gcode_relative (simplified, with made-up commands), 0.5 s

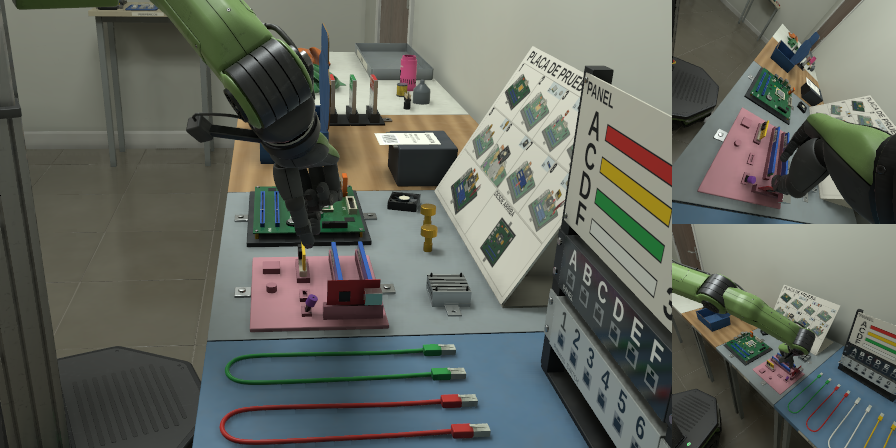R 215 -688 920, 14 -12 -98, 59 80 -1, 12, tips 15 27 124, 15 66 126, 7 43 74, -10 40 66. Base. Camera -118 -1432 1273, 41 83 -39, 90 -43 2

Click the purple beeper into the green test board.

G91 G1 X0.4 Y0.1 Z-54.2 A0.0 B0.0 C0.0 S12.4
